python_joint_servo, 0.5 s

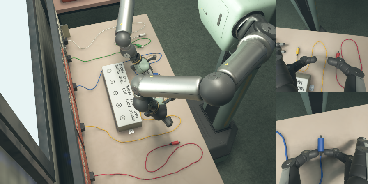R joints 75 28 -108 94 -68 19 76, 354 -89 4, -51 21 -83, 24 97 9, 10, tips 0 -17 128, 23 95 136, 0 11 130, -23 101 131. L joints 107 36 -129 97 -75 40 53, 412 241 149, -53 -9 -84, -2 100 -9, 25, tips 0 22 129, 23 -103 129, 0 -21 131, -23 -103 129. Torso joints 791. Base. Camera 730 797 1225, -18 -54 -82, -95 32 -1
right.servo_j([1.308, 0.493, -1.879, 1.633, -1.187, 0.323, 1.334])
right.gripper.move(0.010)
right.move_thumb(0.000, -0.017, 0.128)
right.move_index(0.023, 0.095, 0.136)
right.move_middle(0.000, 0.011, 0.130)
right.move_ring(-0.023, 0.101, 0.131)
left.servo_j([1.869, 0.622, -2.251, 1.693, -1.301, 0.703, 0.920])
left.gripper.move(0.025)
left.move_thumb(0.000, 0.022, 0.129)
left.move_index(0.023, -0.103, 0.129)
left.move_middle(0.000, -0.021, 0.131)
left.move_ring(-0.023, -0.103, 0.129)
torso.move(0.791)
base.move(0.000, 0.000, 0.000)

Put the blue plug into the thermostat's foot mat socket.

right.servo_j([1.430, 0.548, -1.828, 1.868, -1.204, 0.207, 1.473])
right.gripper.move(0.000)
right.move_thumb(0.000, -0.007, 0.123)
right.move_index(0.023, 0.083, 0.143)
right.move_middle(0.000, -0.004, 0.122)
right.move_ring(-0.023, 0.087, 0.141)
left.servo_j([1.872, 0.624, -2.250, 1.697, -1.303, 0.703, 0.922])
left.move_middle(0.000, -0.020, 0.131)
torso.move(0.790)
